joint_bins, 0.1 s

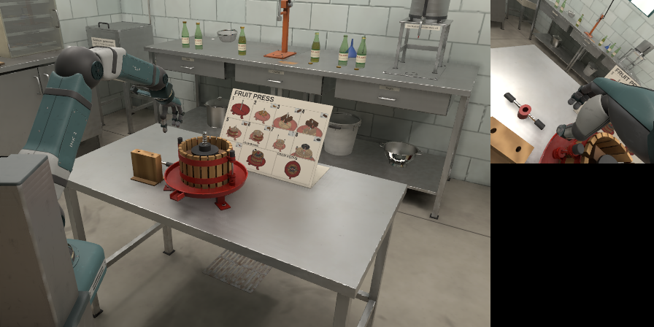R joints 16 34 79 29 11, 723 -163 197, 6 10 -99, 91 -41 2, 47, tips 15 16 124, 21 78 125, 4 78 125. Torso joints 518. Base. Camera -631 -428 716, 90 0 -44, 0 -100 1

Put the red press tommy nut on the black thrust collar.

123 138 118 131 120 125 128 128 128 128 128 128 128 128 128 128 128 128 128
